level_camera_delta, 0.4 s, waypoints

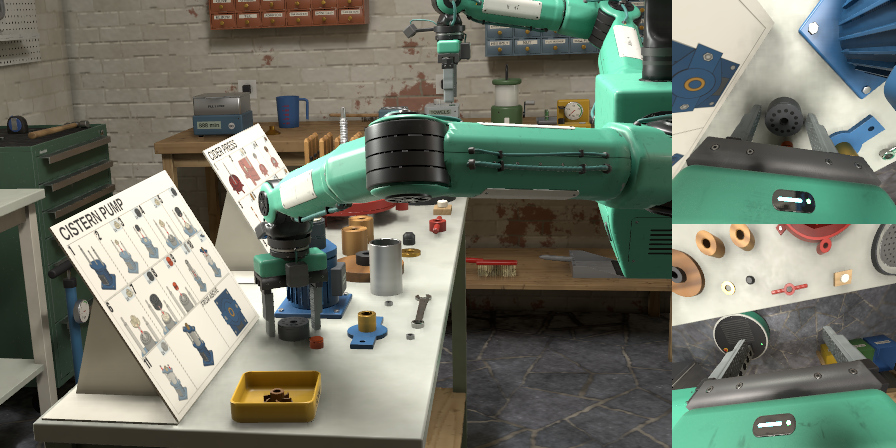R 250 200 2112, 0 100 0, 18 0 98, 110. L -90 502 1450, 0 100 0, 94 0 34, 66. Base. Camera 521, -1 23 97, 100 4 0

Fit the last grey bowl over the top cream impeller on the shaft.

R500500500 L500500500500500500457 B500500500
